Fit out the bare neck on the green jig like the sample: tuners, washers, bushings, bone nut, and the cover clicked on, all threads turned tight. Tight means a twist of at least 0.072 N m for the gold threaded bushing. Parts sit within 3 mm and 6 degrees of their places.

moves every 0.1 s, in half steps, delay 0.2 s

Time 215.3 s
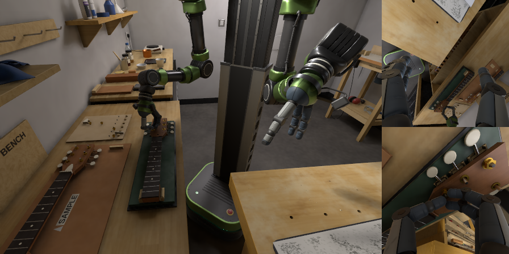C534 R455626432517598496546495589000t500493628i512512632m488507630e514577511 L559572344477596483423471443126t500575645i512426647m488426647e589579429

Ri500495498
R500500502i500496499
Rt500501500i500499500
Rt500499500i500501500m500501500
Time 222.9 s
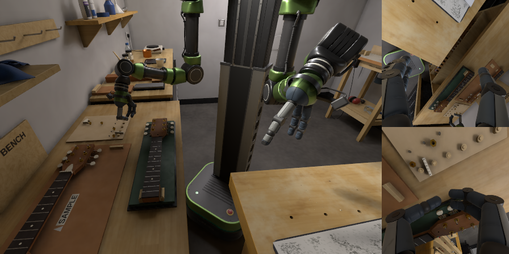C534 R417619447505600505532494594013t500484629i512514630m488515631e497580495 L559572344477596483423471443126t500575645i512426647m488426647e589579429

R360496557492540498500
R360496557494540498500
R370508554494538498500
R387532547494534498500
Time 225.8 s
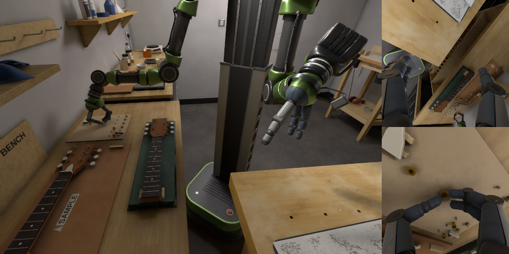C534 R378635462508600495566498575013t500484629i512514630m488515631e471575492 L558572344477596483423471443126t500575645i512426647m488426647e589579429

Rt500504500i500495500m500495500
Rt500504500i500495500m500495500
Rt500504500i500501500m500495500
Rt500501499i500498498m500500499
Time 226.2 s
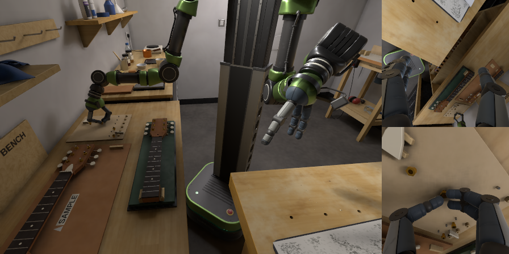C534 R378635462508600495566498575003t500489629i512509631m488509631e471575492 L558572344477596483423471443126t500575645i512426647m488426647e589579429

Rt500502498i500496497m500500499
hold
Ri500495498m500499500
hold
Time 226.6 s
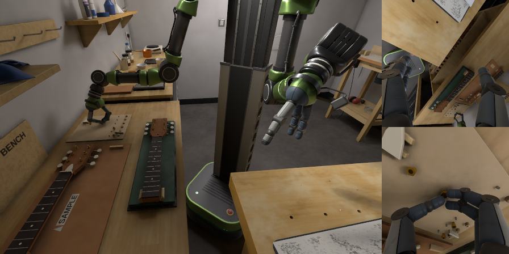C534 R378635462508600495566498575001t500490629i512510631m488507630e471575492 L558572344477596483423471443126t500575645i512426647m488426647e589579429

hold
R502478500
R502454500
R502418500
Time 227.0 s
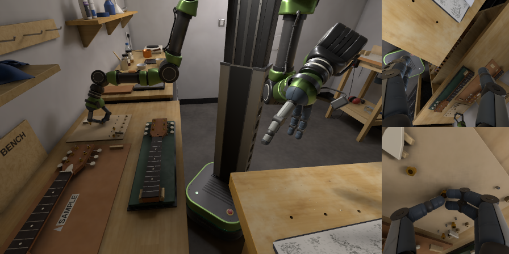C534 R378635462508600495566498575001t500490629i512510631m488506630e471575492 L558572344477596483423471443126t500575645i512426647m488426647e589579429

R510394499500498502500
R545404489500488502500
R584430477500476500500
R618462469500466500500
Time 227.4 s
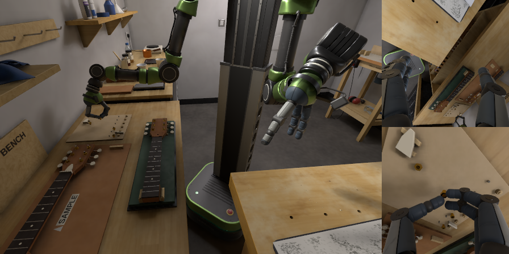C534 R379623462507600495566499575001t500490629i512510631m488506630e472575492 L558572344477596483423471443126t500575645i512426647m488426647e589579429

R633480464500460500500
R639490463500458500500
R639494461500458500500
R639496461500458500500
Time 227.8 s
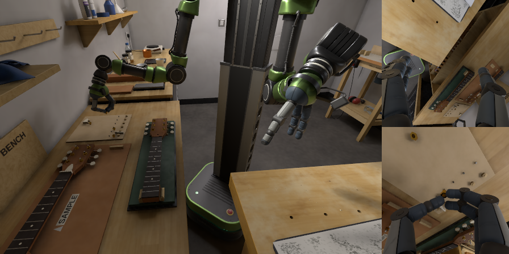C534 R396617457507600497551499586001t500490629i512509631m488506630e485579493 L558572344477596483423471443126t500575645i512426647m488426647e589579429

R639498461500458500500
R639498461500458498500
R641496461500456498500
R639496461500456498500
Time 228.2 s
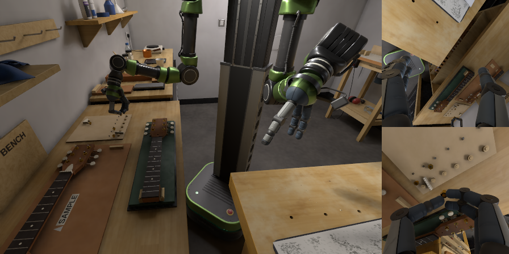C534 R418616450507600499530499595001t500490629i512509631m488506630e500580497 L559572344477596483423471443126t500575645i512426647m488426647e589579429

R639496463500458498500
R639496463500458498500
R639496463498458498500
R637496463498458498500
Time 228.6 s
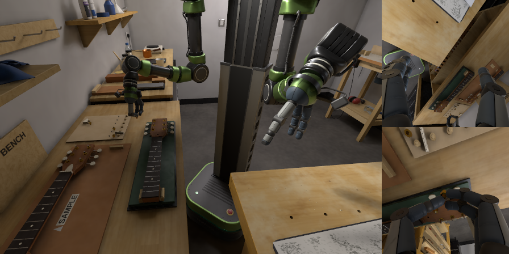C534 R440616444507600502507498600001t500490629i512509631m488506630e511579503 L559572344477596483423471443126t500575645i512426647m488426647e589579429

R633500464498460498500
R606512471500468498500
R575524481500476496500
R541528489
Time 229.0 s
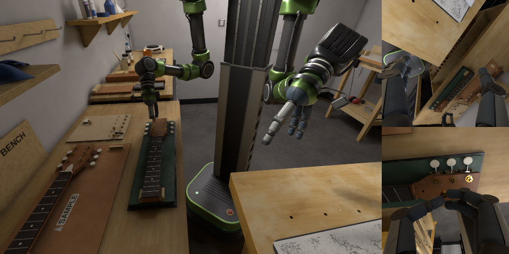C534 R459615438507600503487498599001t500490629i512509631m488506630e515577511 L559572344477596483423471443126t500575645i512426647m488426647e589579429

R518524495
R506516498
R502510500498500500500
hold
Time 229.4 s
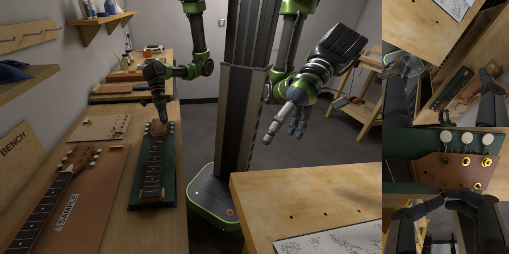C534 R468619435508600504476498597001t500490629i512509631m488506630e515576515 L559572344477596483423471443126t500575645i512426647m488426647e589579429

hold
hold
hold
hold
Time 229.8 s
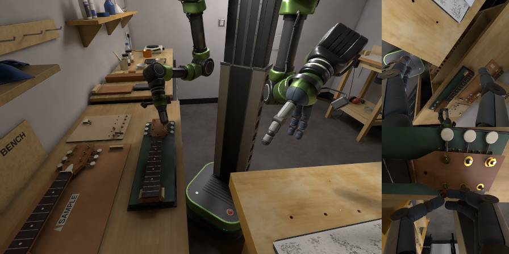C534 R468620435508600504476498597001t500490629i512509631m488506630e515576515 L559572344477596483423471443126t500575645i512426647m488426647e589579429

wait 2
R498502504498500496500
R494504506497500492500
R494506506
hold
R498500502
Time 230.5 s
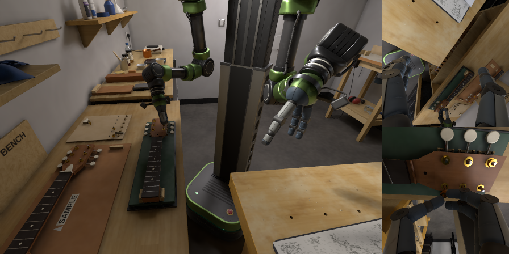C534 R468621435510599502476500597001t500490629i512509631m488506630e516576515 L559572344477596483423471443126t500575645i512426647m488426647e589579429

hold
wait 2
R500500502
R500502500
R500504500
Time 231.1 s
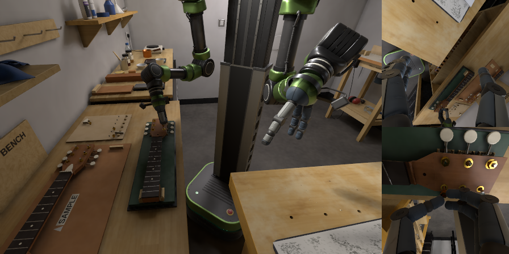C534 R467621436512599502476501597001t500490629i512509631m488506630e516576514 L559572344477596483423471443126t500575645i512426647m488426647e589579429

R500504500
R500504502t500502500i500495497
R502506502
R502506502
